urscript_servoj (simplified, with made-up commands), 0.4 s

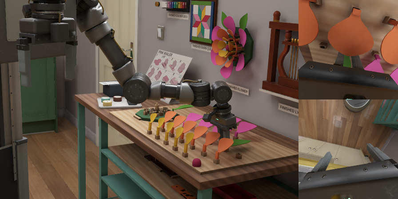R joints 124 36 -118 108 -75 24 159, 505 -278 1261, 0 0 -100, 0 100 0, 110. L joints 23 17 25 67 8 -88 25, 511 580 885, 6 14 -99, -89 47 1, 22. Torso joints 927. Base. Camera 1203 -893 1432, -57 79 -23, 81 59 2
right: servoj([2.1655, 0.6209, -2.0542, 1.8884, -1.3120, 0.4149, 2.7758])
right: rq_move(0)
left: servoj([0.3968, 0.3044, 0.4388, 1.1703, 0.1366, -1.5324, 0.4330])
left: rq_move(205)
set_torso([0.927])
set_base([0.000, 0.000, 0.0000])

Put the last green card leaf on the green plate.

left: servoj([0.4020, 0.3051, 0.4396, 1.1499, 0.1352, -1.5167, 0.4325])
left: rq_move(226)
